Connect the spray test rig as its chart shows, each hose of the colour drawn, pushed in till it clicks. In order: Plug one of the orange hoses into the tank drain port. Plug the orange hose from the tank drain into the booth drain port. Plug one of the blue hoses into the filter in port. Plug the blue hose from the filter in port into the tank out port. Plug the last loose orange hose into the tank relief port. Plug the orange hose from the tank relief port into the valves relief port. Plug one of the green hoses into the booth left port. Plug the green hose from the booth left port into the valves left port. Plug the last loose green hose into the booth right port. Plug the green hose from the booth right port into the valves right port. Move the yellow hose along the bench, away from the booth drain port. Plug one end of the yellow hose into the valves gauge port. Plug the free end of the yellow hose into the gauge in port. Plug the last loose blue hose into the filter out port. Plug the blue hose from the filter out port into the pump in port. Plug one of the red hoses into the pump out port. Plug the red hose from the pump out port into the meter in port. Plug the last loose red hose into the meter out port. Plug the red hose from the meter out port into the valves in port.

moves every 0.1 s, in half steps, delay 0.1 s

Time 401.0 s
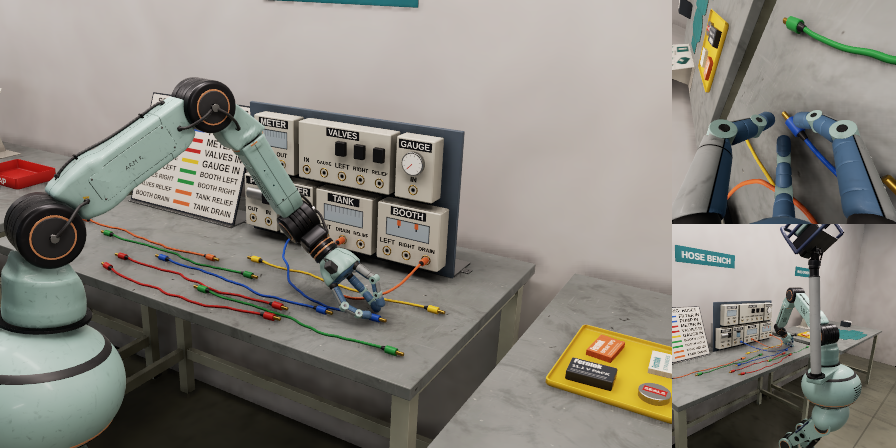C520 R523681604567562459448579533026t500479647i518511646m482510647e437573605

R500518500
hold
R498504499
Ri500501501
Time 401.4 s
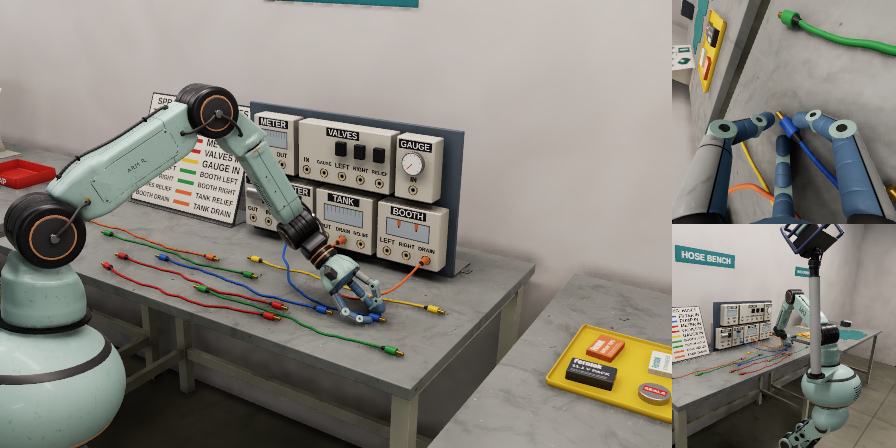C520 R523683604567561459448579533025t500479647i517509646m482509647e437575606

Rm501502500
R501502498
R502502497m501503500
R505502496i501502501
hold
Ri501503501
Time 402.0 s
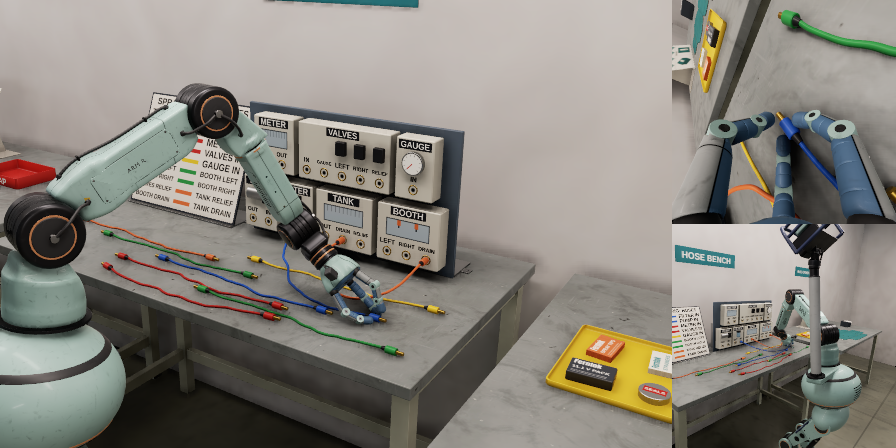C520 R524683604567561459448579533024t500479647i517509647m483510646e438575605

Rm500503501
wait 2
Rt500509500i486492495m513492496
Ri485492494m514492494
hold
Ri489498495m511497495
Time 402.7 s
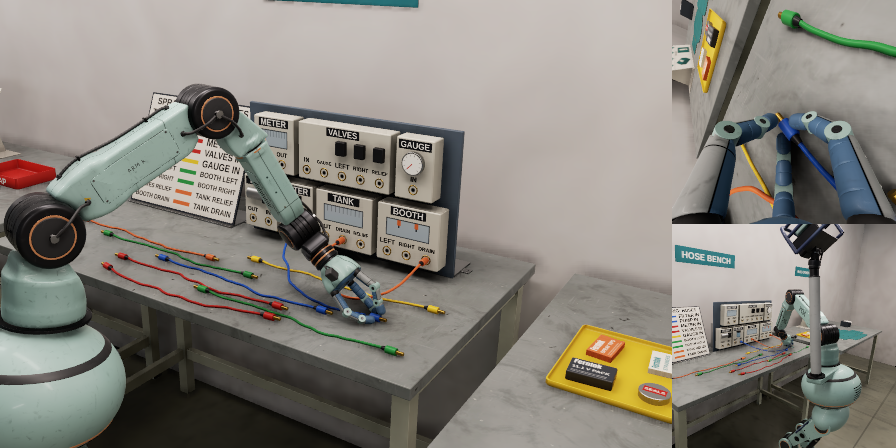C520 R524683604567561459448579533012t500486647i513505646m486505646e438575605

Rt500504499i490499496m511499496
Rt500506498
Rt500507497
hold
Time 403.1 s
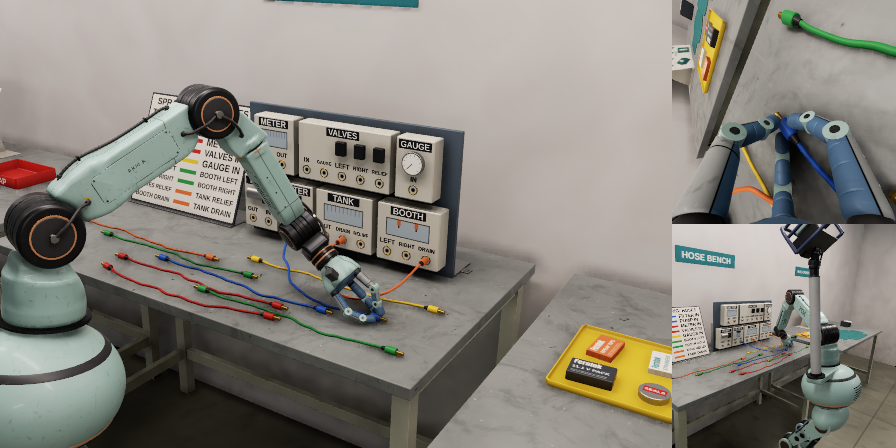C520 R524683604567561459448579533011t500489647i513505646m486506646e438575605

hold
R500498500
R500494500
R500486500
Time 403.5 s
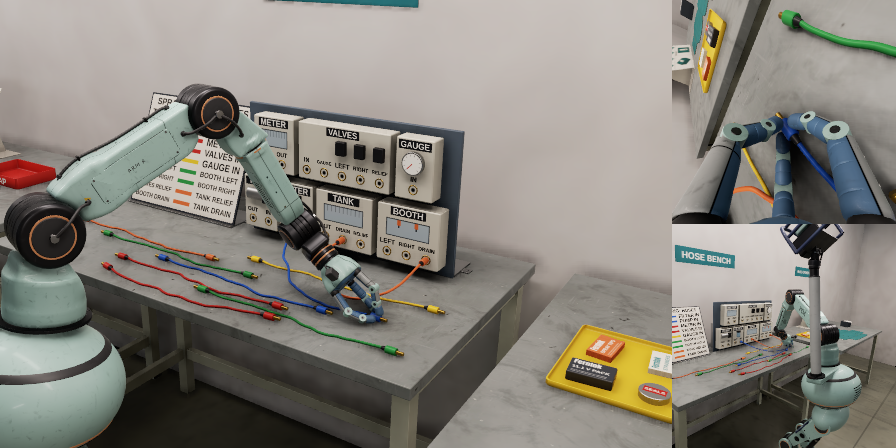C520 R524683604567561459448579533010t500490646i513506646m486507646e438575605

R499478502
R497466508
R496458515
R495466516
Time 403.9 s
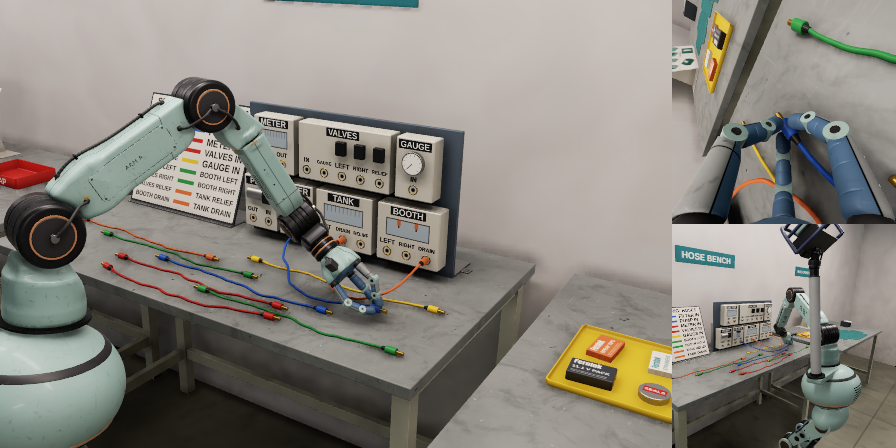C520 R523676605567561459448579533010t500490646i513506646m486507646e435570604

R496476512
R498490506
hold
hold
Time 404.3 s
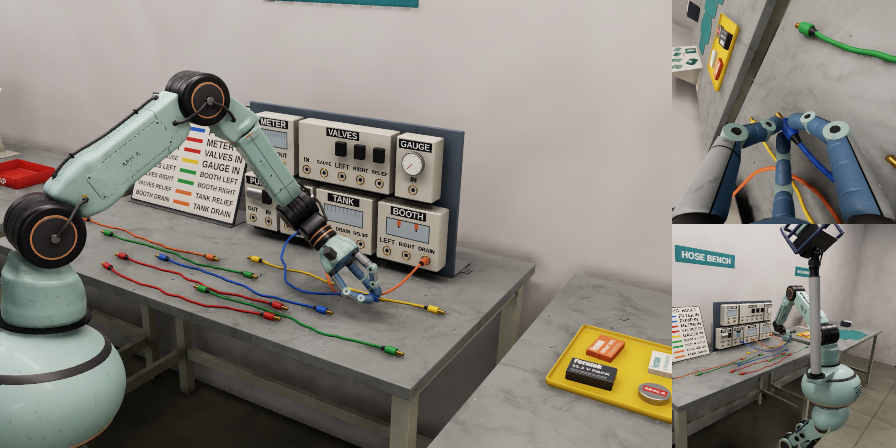C520 R523673607567561459448579533010t500490646i513506646m486507646e434569604

hold
R500498500
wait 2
R494500511501496506500
R487498523504490511500
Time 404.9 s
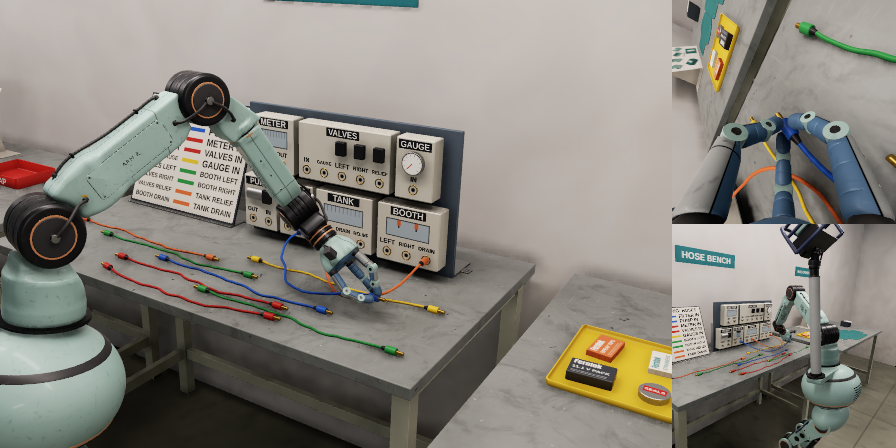C520 R523673607567562459448579532010t500490646i513506646m486507646e433568604

R476494542507478520500
R465494556509470527500
R458492569513462530500
R454492573514456528500
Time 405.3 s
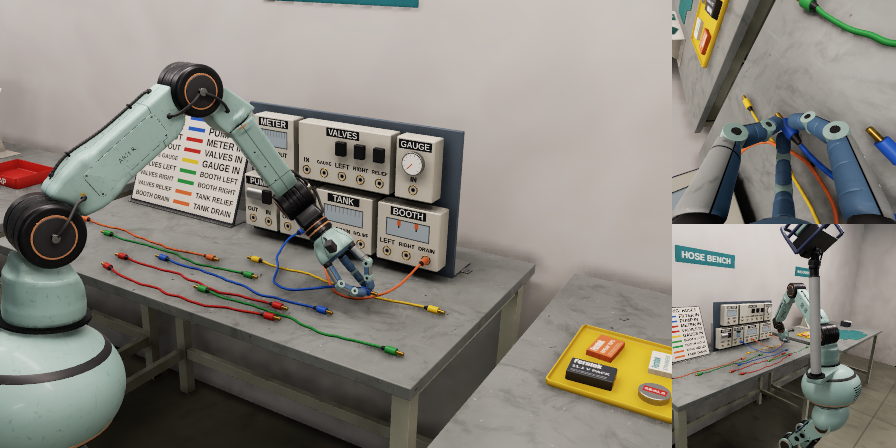C520 R517672618562574474431568525010t500490646i513506646m487507646e428561603

R455492576515452524500
R453494575514450518500
R454494573516450512500
R452494576516450509500
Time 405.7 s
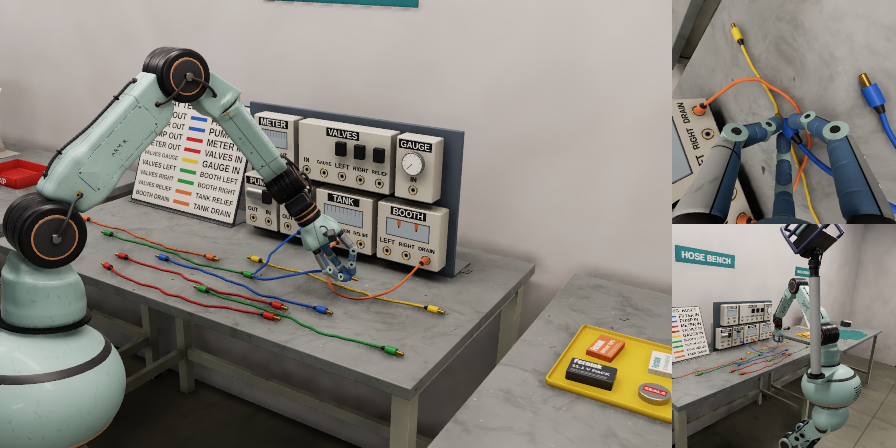C520 R506671635555584503416555503010t500491646i514506646m487507646e423555600

R450496575512452504500
R449494577513452500500
R452496574521452499500
R453496572528450499500
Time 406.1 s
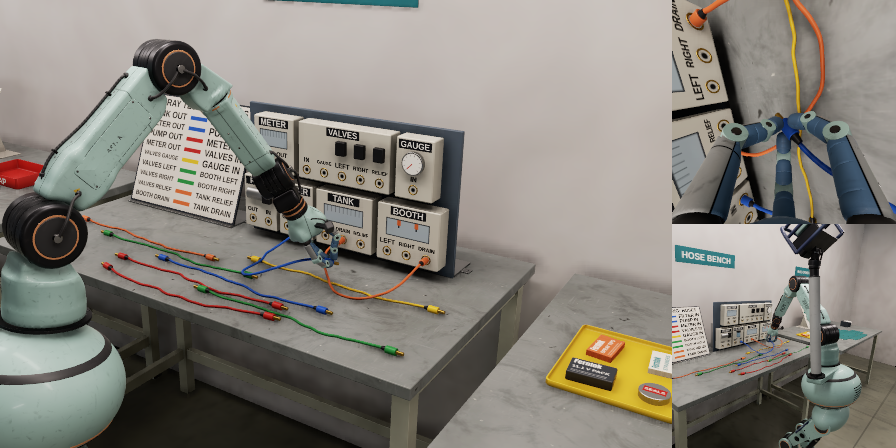C520 R496669653548583530419554478010t500491646i514506646m487507646e420553601

R451498571524452495500
R454498573517458491500
R468502571515462486500
R484506564518466483500
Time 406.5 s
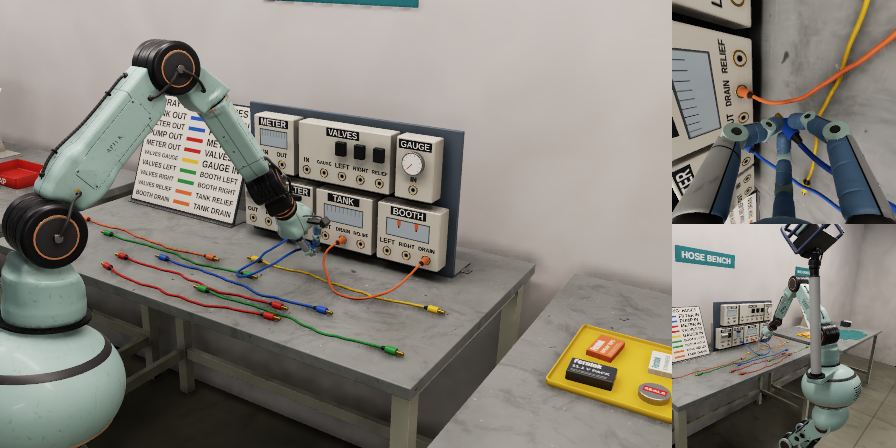C520 R486668670537574556432563462010t500491646i514506646m487507646e421555603

R503512552518474483500
R516514542515482484500
R519514535514488485500
R516510525510494490500
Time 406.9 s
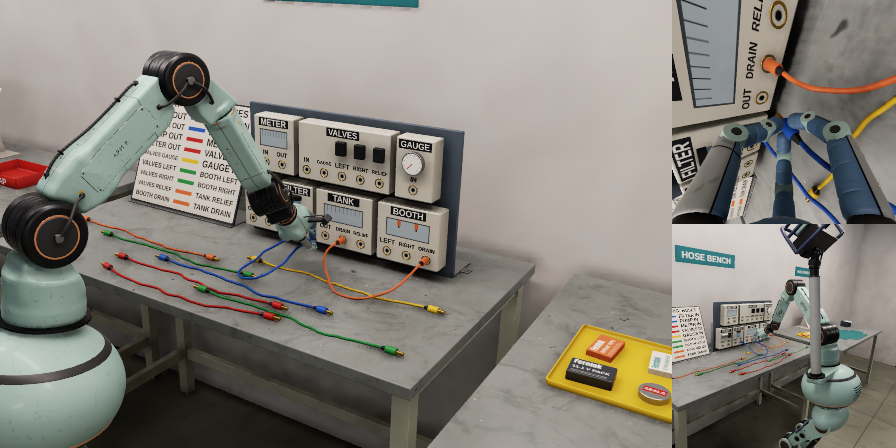C520 R487670681535562570448575459010t500491646i514506646m487507646e425562607

R509506512505498494500
hold
hold
hold
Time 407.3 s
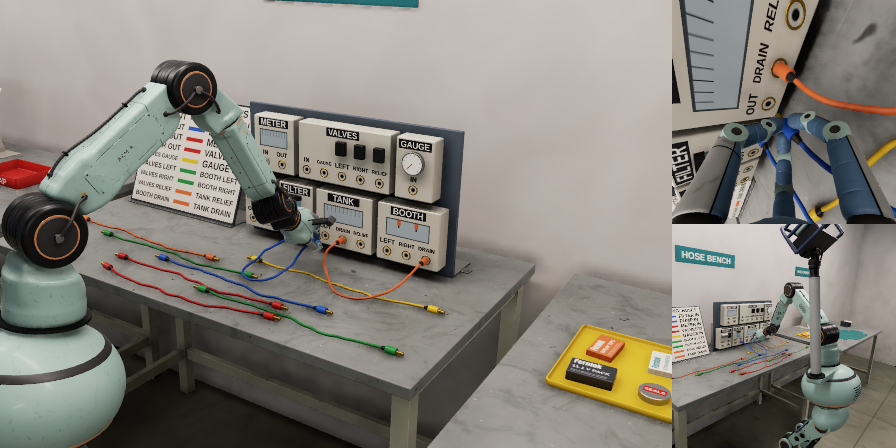C520 R489671683536559572452578460010t500491646i514506646m487507646e426564608

R507498510502502501500
R513498520502504501500
R513500522
R513500520
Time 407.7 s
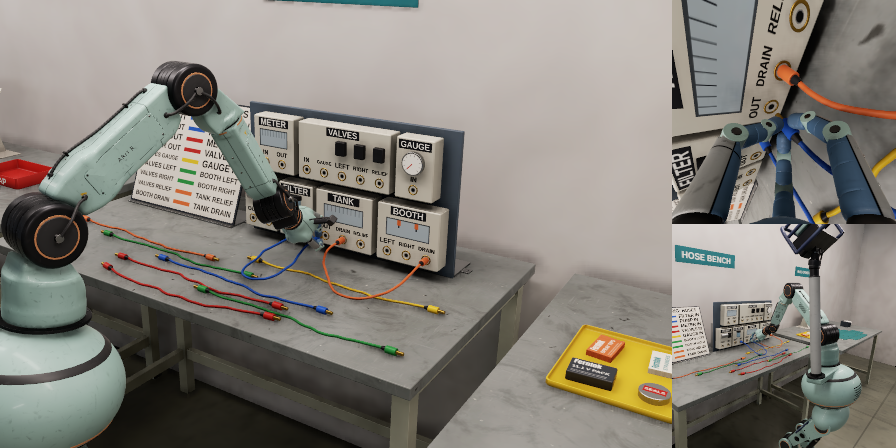C520 R490670686537558572451578462010t500491646i514506646m487507646e427565609

R509504517
R505506516
R505500516499502502500
R505494514498506503500
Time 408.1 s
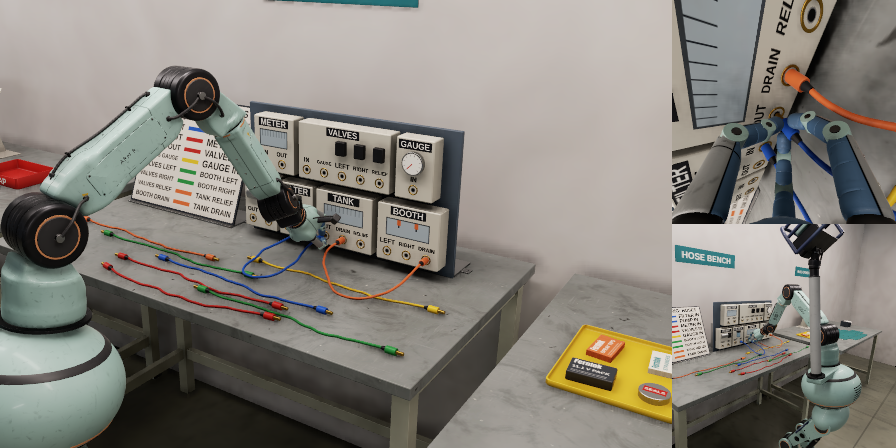C520 R492671690537559572451578462010t500491646i514506646m487507646e427568611

R500496510504510498500
R500502507513512490500
R502506504517502488500
R506506502514490491500
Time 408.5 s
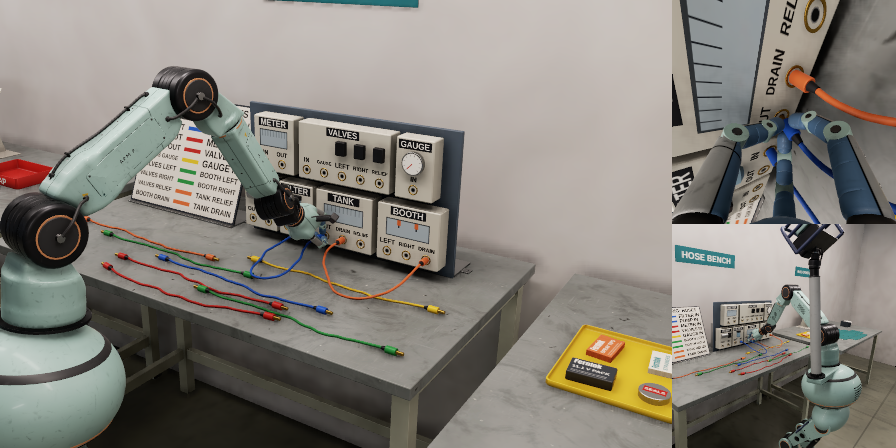C520 R492671691543554572451581469010t500492645i514507646m488508646e427569612

R508500503504484498500
R506496505492484504500
R504496505492496504500
R499498504497510500500
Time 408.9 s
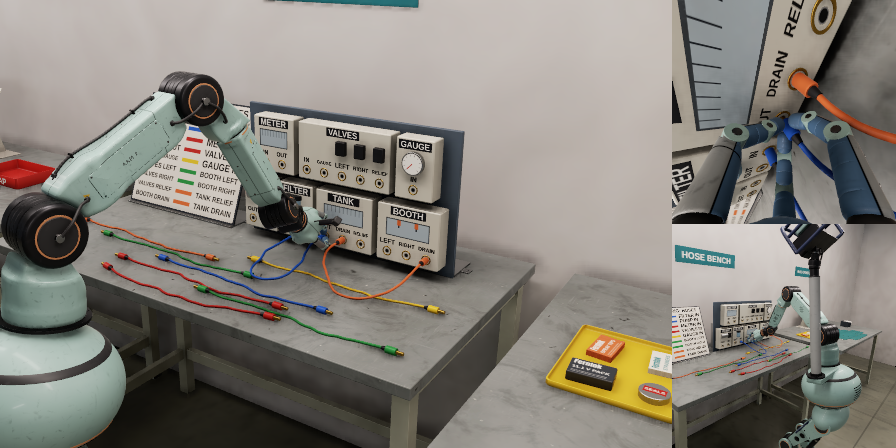C520 R494671691536554576455582464010t500492645i514507646m487508646e429569611

R498500503500510500500
hold
hold
Rt500497501i492498497m508497497
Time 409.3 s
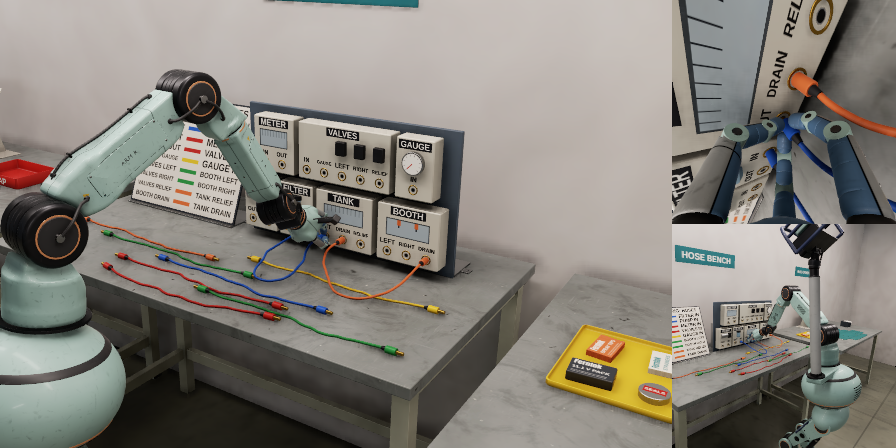C520 R493671692540554574453581466010t500492645i514506646m487508646e428569612

Rt500499500i497499499m503499499
Ri501501500m499501500
Rt500499500i502501500m498501500
hold
hold
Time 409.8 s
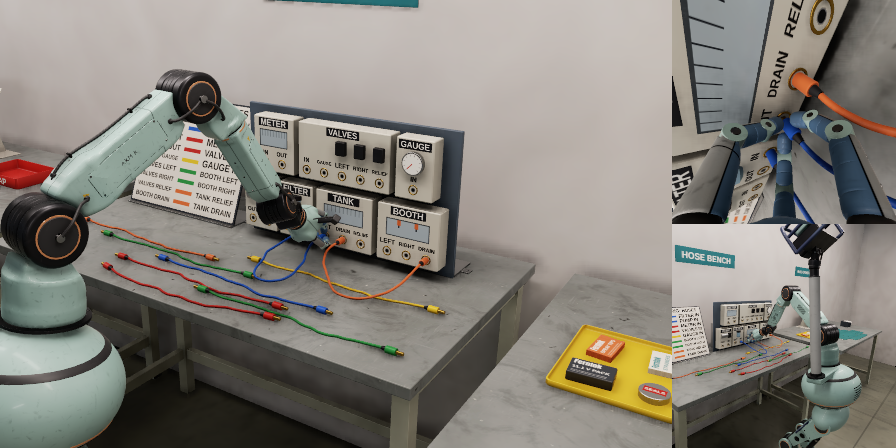C520 R493671692540554574453581466014t500490646i517507647m486509646e428569612

Rm501499500
R498502493499496502500
R492504487497494500500
R492504481497492500500
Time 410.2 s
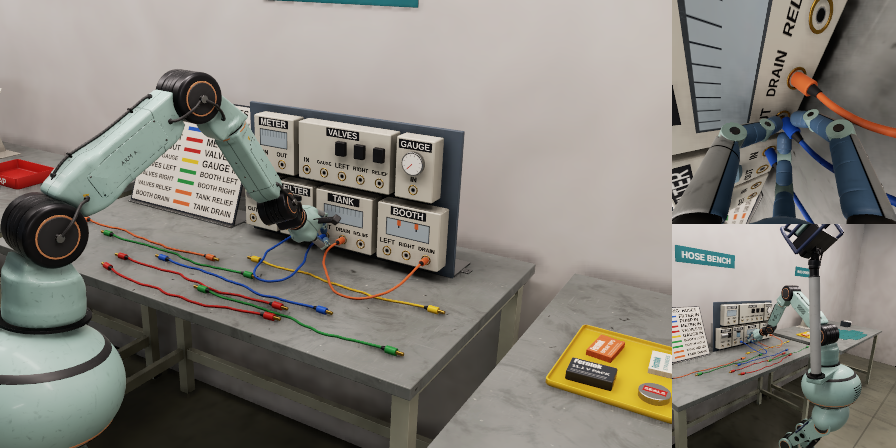C520 R493671690538555575453581465014t500490646i517507647m486508646e428569611

R492504481497492500500m501500500
R494504488
Ri497499500
Rt500500499
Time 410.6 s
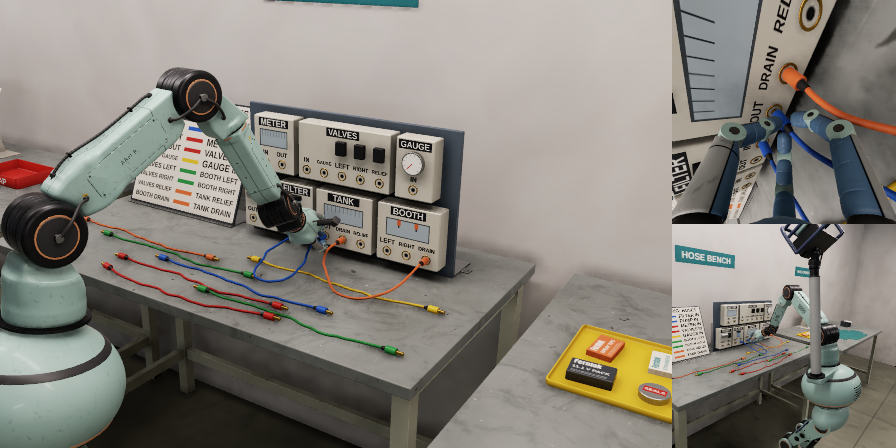C520 R491672688536556575455581462014t500489646i517507647m487508646e428568610

Rt500501499
Rt500499500i495499500m504497500
Rt500498501i495499500
Ri495499500
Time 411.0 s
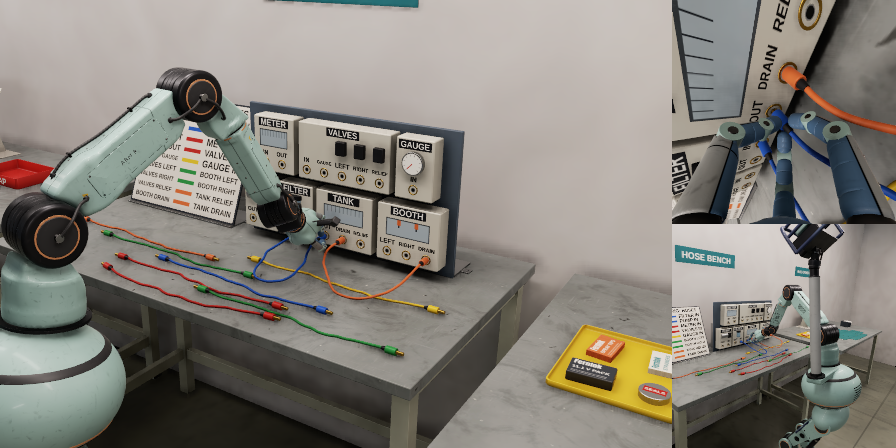C520 R491672688535556575454580462010t500488646i512506647m489507647e429568610

Rt500499500i498500499m501499499
R500500500t500504498i493497496m506497496
Rt500508496i489494493m511494493
Rt500510495i486493492m514492492
R502496504
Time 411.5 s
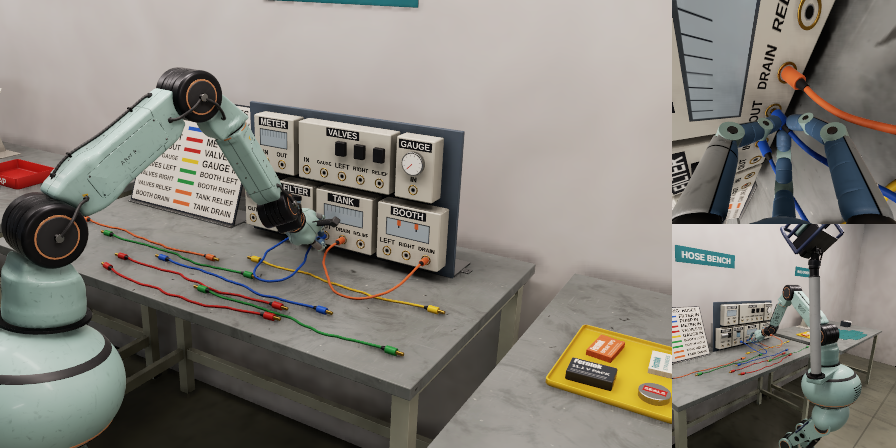C520 R491672688535556575454580462007t500489645i511505646m490505646e429568610

R504492508m512493493
R509492512
R514496515
R514498521
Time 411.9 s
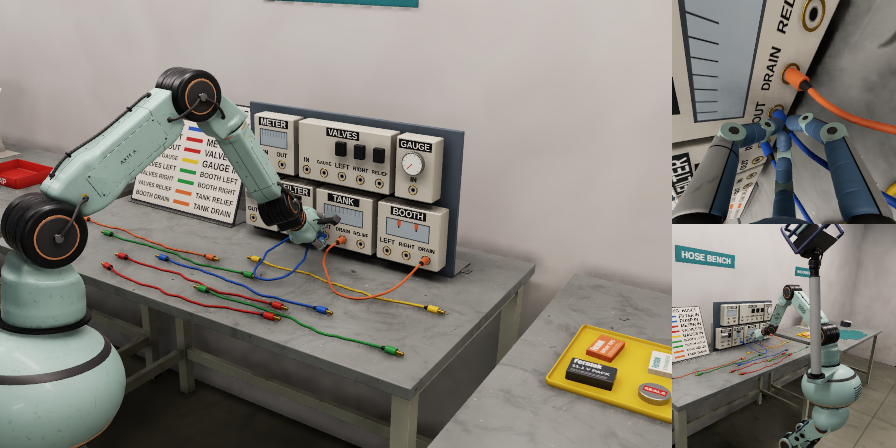C520 R492671688535556575454580461005t500491644i510506646m491506646e428568610

R513496525
R511494521
hold
R509498514
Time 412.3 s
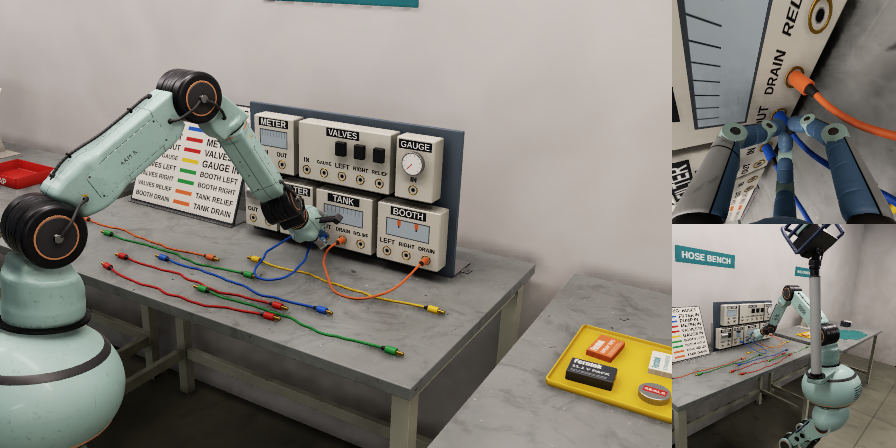C520 R493671690535557575454580461005t500494643i511508646m491508646e429568610

R508502513
R502502504
R495500494
R496500492m512492493
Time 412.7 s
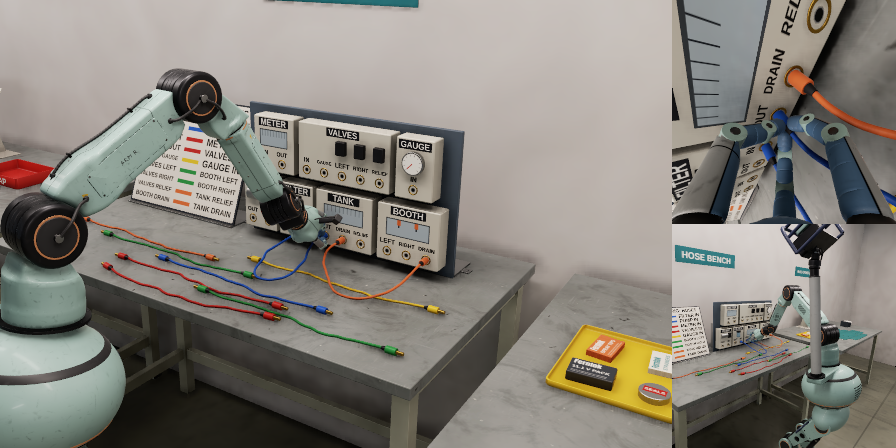C520 R492671689535556575454580462004t500493643i511506646m491505645e428568610

Ri487494493m511495494
Rt500501500i491497495m508497496
Rt500498502i494499498m505499498
Ri495499498
Rt500496502i498501499m502501499
Rt500491502i503504500m496504500
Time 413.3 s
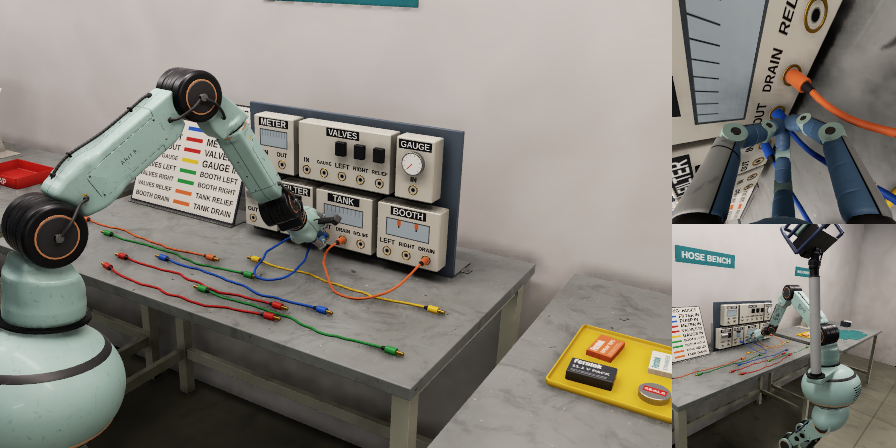C520 R492671689535556575454580462003t500492644i510503646m491504646e428568610

Rt500488502i507507501m492506501
Rt500490501i508507501m492507501
Rt500494501
Ri503502500m497502500
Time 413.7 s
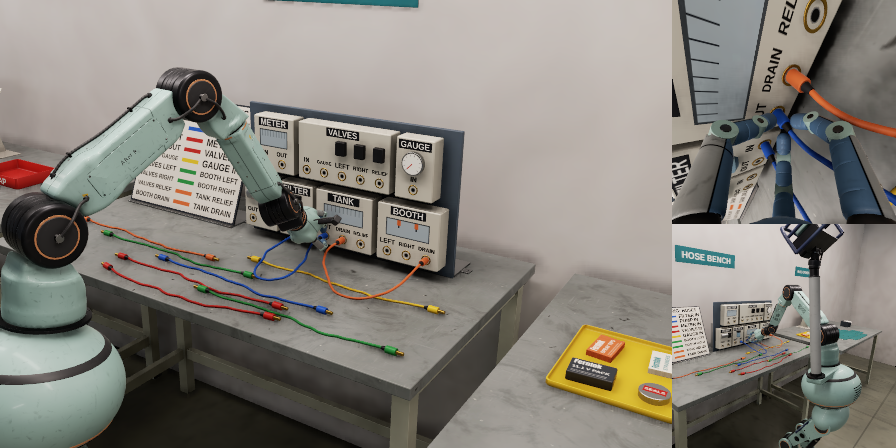C520 R492671689535556575454580462023t500480646i517510646m483510646e428568610

hold
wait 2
R498498499
R495488494
R491476486499500502500
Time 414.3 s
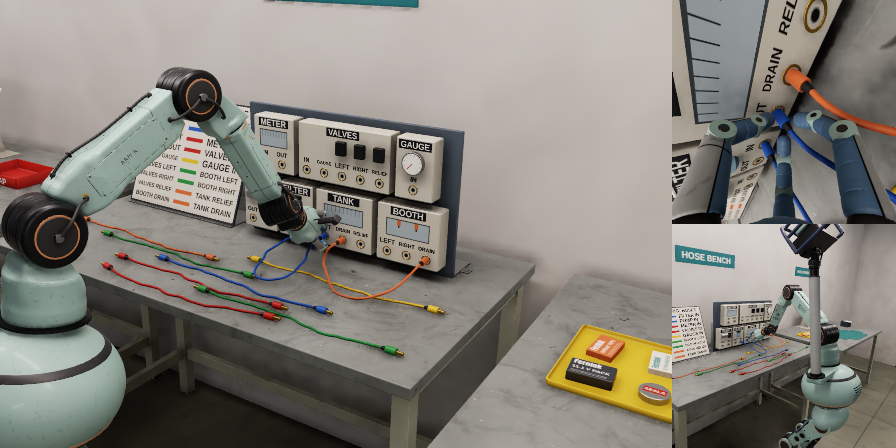C520 R491670688535556575454580462025t500479647i518511646m482510646e428567609

R480466470494508508500
R470458457489518514500
R458460456485528524500
R447468460481536528500
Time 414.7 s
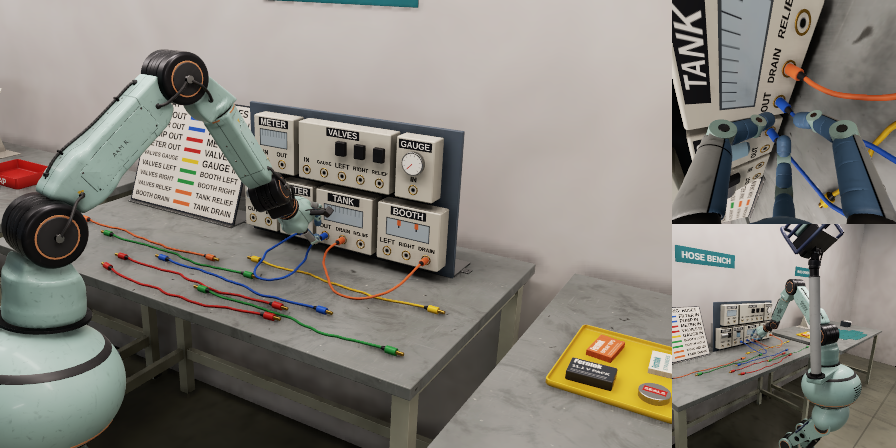C520 R485662680538564567442572463026t500479647i518511646m482510646e420555604

R434482478480538530500
R422496501481538528500
R417506517477536523500
R411510525474536518500
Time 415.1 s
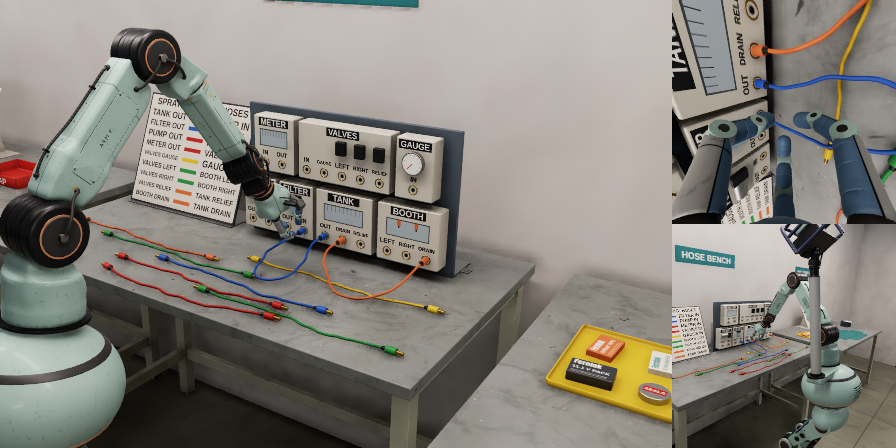C520 R470661678539580546420554474026t500479647i518511646m482510646e408548604

R407512527478536516500
R408512525483536512500
R408514525483536509500
R411512525484536505500
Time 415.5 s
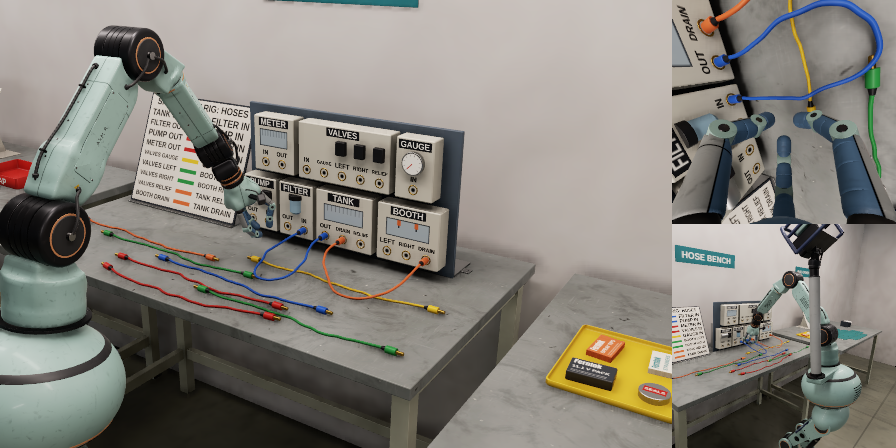C520 R450664683540589523410543490026t500479647i518511646m482510646e399549612

R409512527483536502500
R409512527481538498500
R411512525485538494500
R409512527487538490500
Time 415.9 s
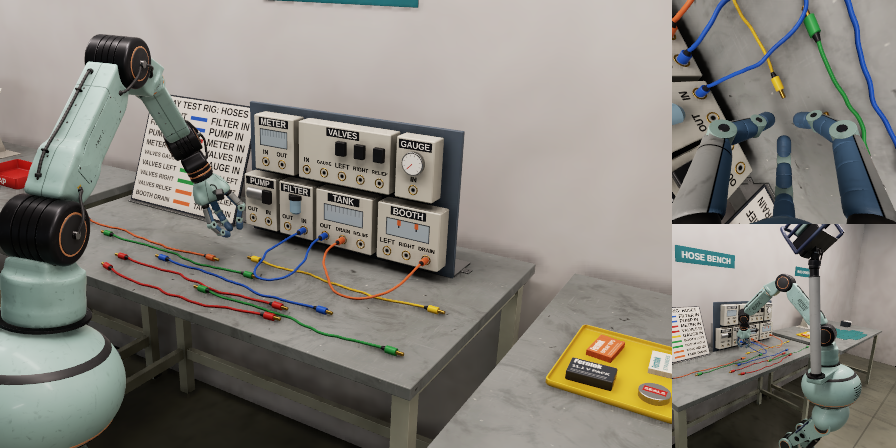C520 R431666688544590500411544511026t500479647i518511646m482510646e390556623

R411512525487538488500
R417516523488540483500
R442526514489544482500
R469534501490544480500
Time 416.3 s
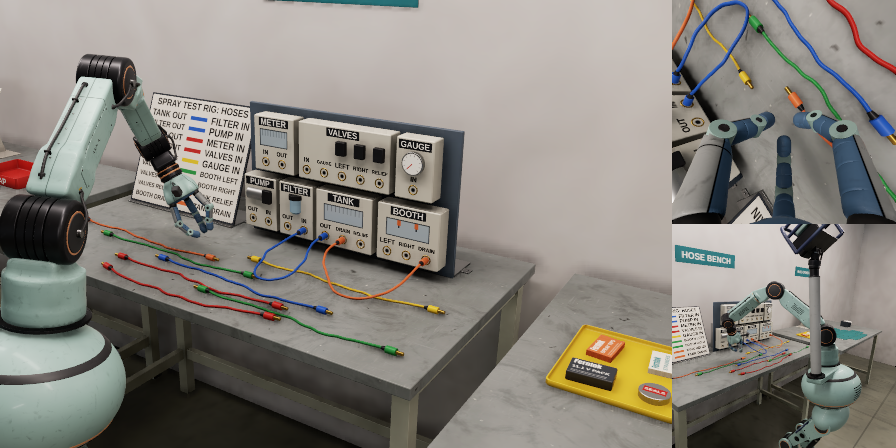C520 R414670692551583477424555533026t500479647i518511646m482510646e380569635

R494530495492534484500
R508524493496524489500
R508512496498512496500
R504504498
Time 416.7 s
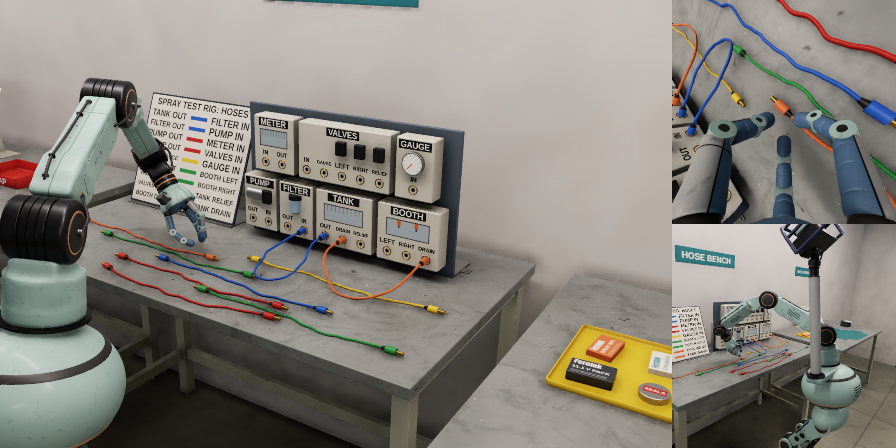C520 R414674691552578464436563545026t500479647i518511646m482510646e379579641

hold
hold
R505504496496500495500
R512510494494500491500
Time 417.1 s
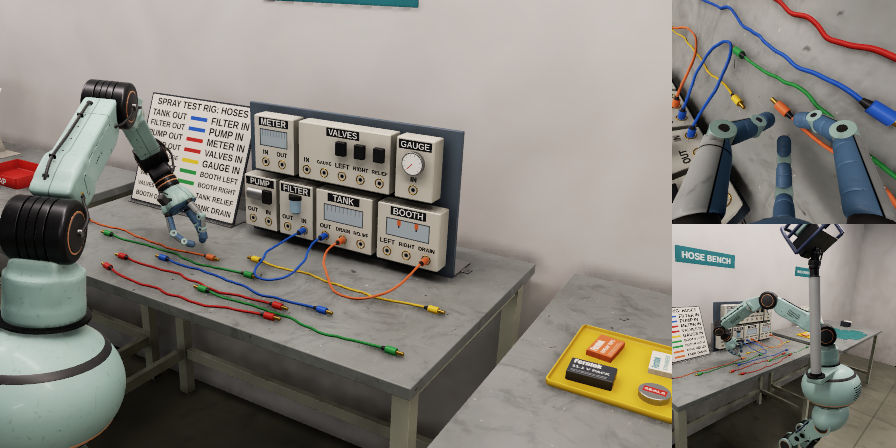C520 R414675690553577463437564544026t500479647i518511646m482510646e379580641

R519514492491500488500
R524516488488502483500
R525520487487502480500
R525524487489500482500
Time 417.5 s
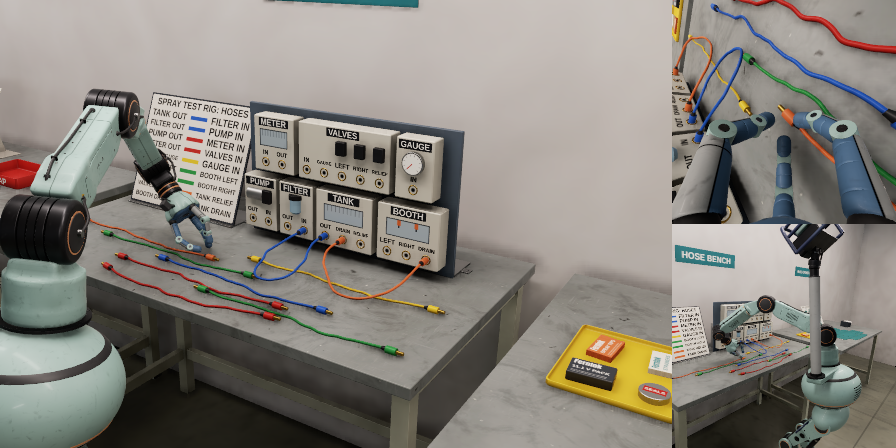C520 R419678688560567457445574539026t500479647i518511646m482510646e380587644

R517524491491500488500
R508526496495500494500
R504524498
R502518501
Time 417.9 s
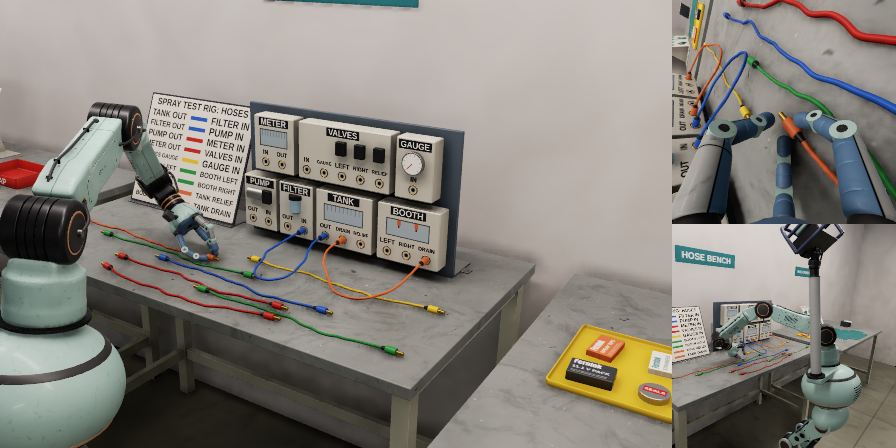C520 R422683686564561454450579536025t500479647i518510646m482510646e380593646

R500512500m500501501
hold
Ri500504502m500504502
Ri500505502m499506502
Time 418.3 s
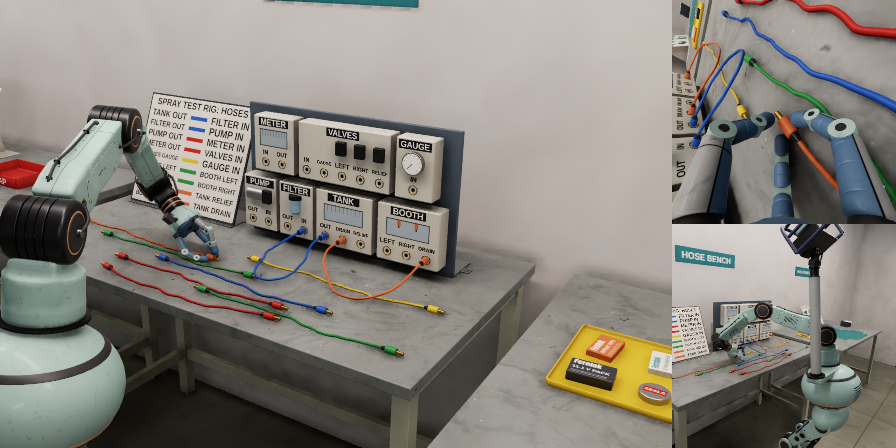C520 R422684687564561454450579536023t500479647i518506645m483506645e379594646

Rt500509500i490498501m510498501
Ri483496495m517496495
Ri484497494m516497494
Ri488501495m512501495
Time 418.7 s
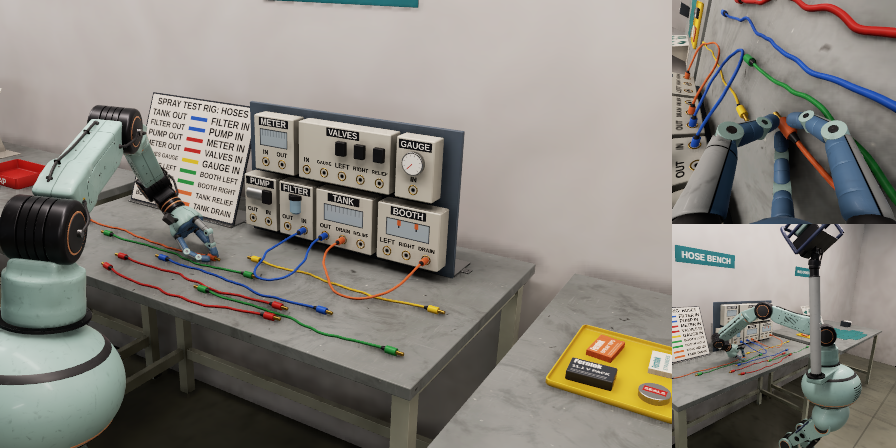C520 R422684687564561454450579536012t500486647i514504646m487504646e380594646

R501502498t500505499
Rt500506498
Rt500507497i488501495
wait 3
R500502500
R500500500
R500498500
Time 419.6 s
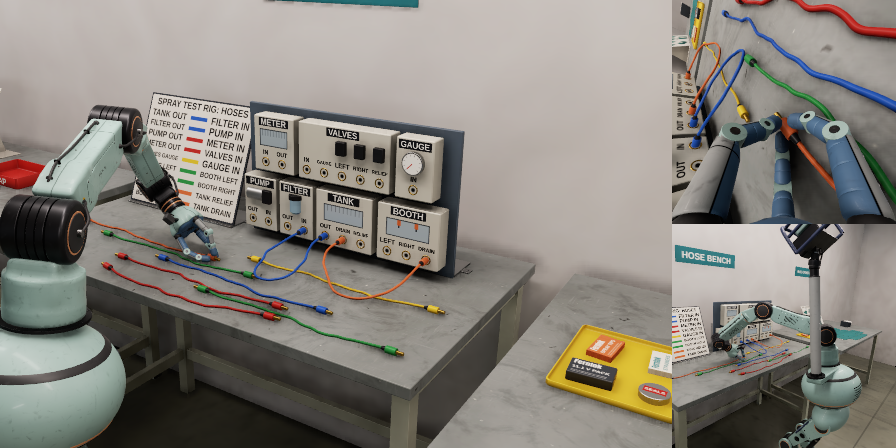C520 R422684686564561454450579536011t500489647i513506646m487505646e380594646

R500496500
R498488499t500499500
R500480500t500496501
R507468500t500494502
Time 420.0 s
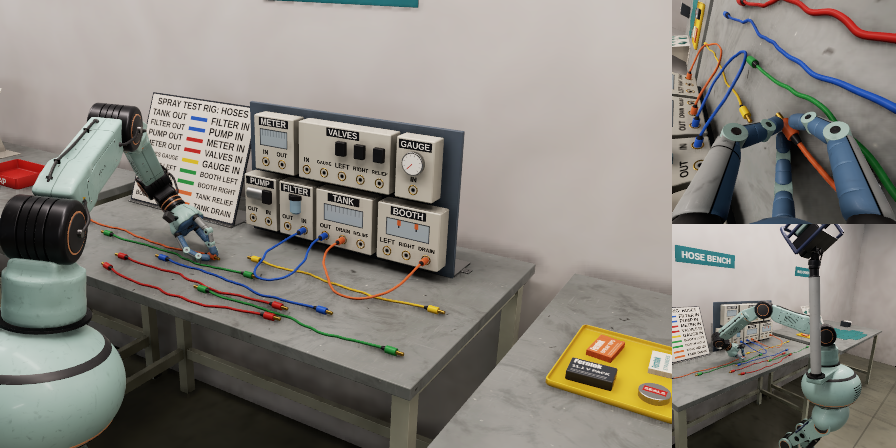C520 R422681686564561454450579536011t500489646i513507646m487507647e380592646

R516460499t500494502
R517464501t500499501
R513476500t500502500
R507490500t500504499
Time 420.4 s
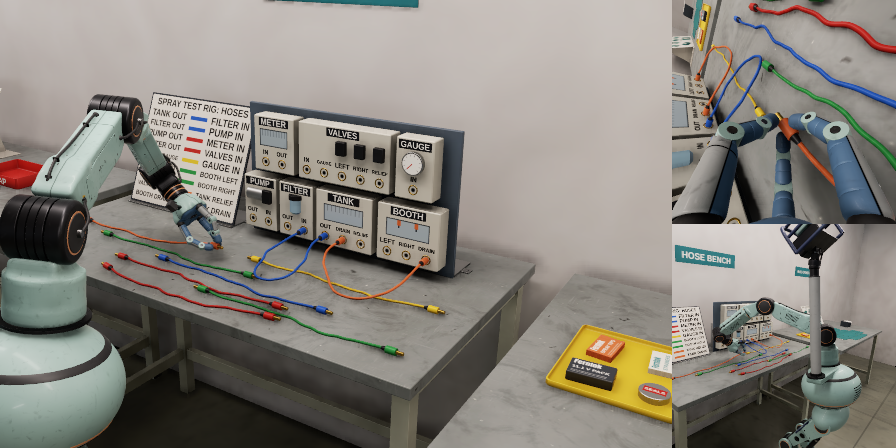C520 R425674686564562454450579536014t500486648i513507646m487507647e381587644

R503498500
hold
hold
hold
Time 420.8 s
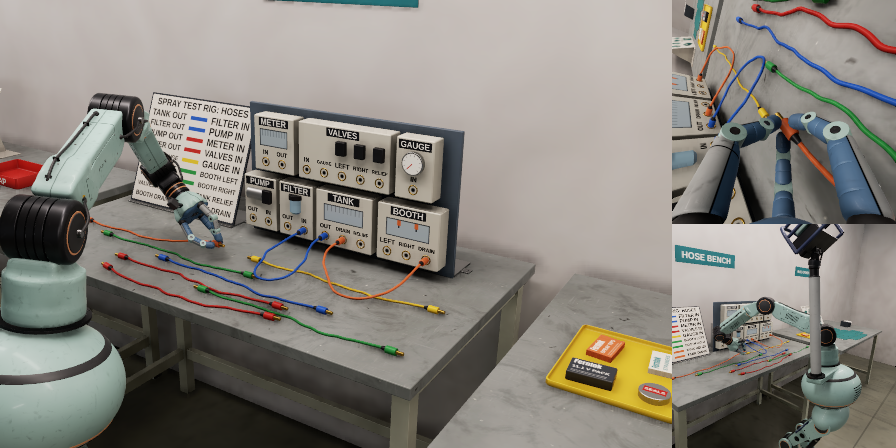C520 R425674686564561454450579536012t500488647i513507646m487507647e381587644

hold
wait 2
R501498488496494505500
R501494473493488510500
R499488452488478519500
